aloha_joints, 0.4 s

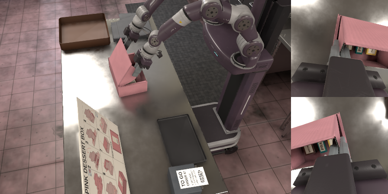R joints -9 35 19 80 -12 17 21, 625 -113 148, 50 2 -87, -2 -100 -3, 6. L joints -11 31 25 77 -18 20 32, 611 104 145, 47 2 -88, 9 -100 3, 7. Torso joints 764. Base. Camera 791 1061 1086, -16 -63 -76, -97 23 1
[-0.196, 0.539, 0.442, 1.342, -0.316, 0.358, 0.561, 0.07, -0.157, 0.602, 0.333, 1.395, -0.209, 0.298, 0.368, 0.07, 0.764, 0.000, 0.000, 0.000]

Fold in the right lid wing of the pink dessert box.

[-0.195, 0.516, 0.553, 1.309, -0.639, 0.218, 0.825, 0.05, -0.153, 0.593, 0.443, 1.351, -0.474, 0.148, 0.574, 0.00, 0.764, 0.000, 0.000, 0.000]
